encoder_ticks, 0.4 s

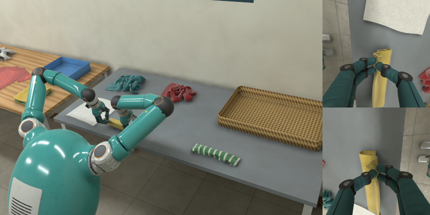R joints 144 66 -96 129 89 -74 -86, 463 -97 70, 35 1 -94, -94 1 -35, 0, tips 0 -7 143, 12 8 144, -12 8 145. L joints 147 64 -99 128 -90 73 95, 464 91 71, 36 0 -93, 93 -1 36, 0, tips 0 7 143, 12 -7 144, -12 -7 144. Torso joints 331. Base. Camera -638 -1022 1153, 69 45 -56, 49 -87 -10
3687,2794,952,3516,3062,1201,1075,0,0,-7,143,12,8,144,-12,8,145,3720,2773,919,3508,1019,2877,3126,0,0,7,143,12,-7,144,-12,-7,144,331,0,0,2048

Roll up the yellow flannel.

3677,2790,945,3553,3019,1205,1124,0,0,12,132,12,-5,138,-12,-6,138,3710,2768,911,3548,973,2872,3174,0,0,-12,132,12,5,138,-12,7,137,331,0,0,2048
